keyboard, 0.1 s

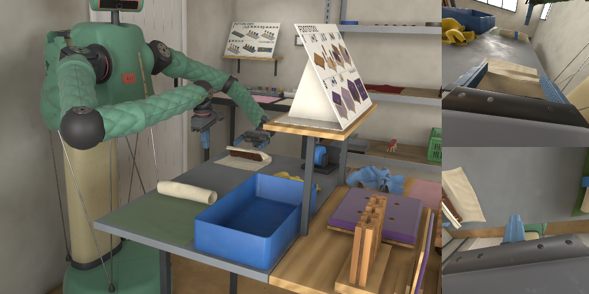R -49 452 1547, 8 99 15, -46 17 -87, 0. L 128 524 1799, -49 15 -86, -87 0 50, 110. Base. Camera 1385, 1 28 96, 100 -2 0

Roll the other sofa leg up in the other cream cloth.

L> f3 s1 x1
